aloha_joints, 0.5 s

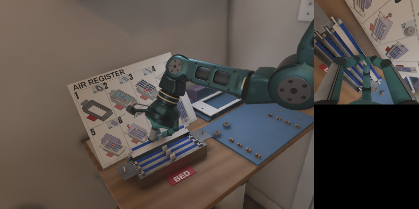R joints -30 11 84 31 -81 73, 452 250 93, 42 6 -91, 57 -80 21, 6, tips 0 -15 151, 3 2 150, -13 8 151. Torso joints 841. Base. Camera -96 422 525, 83 -27 -49, -37 -92 -12
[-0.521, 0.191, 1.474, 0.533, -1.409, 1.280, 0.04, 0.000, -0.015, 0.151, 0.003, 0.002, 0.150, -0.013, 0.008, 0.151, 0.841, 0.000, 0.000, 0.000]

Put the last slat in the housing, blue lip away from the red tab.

[-0.510, 0.225, 1.354, 0.555, -1.372, 1.246, 0.00, -0.001, -0.005, 0.146, 0.000, 0.000, 0.149, -0.002, -0.002, 0.144, 0.841, 0.000, 0.000, 0.000]
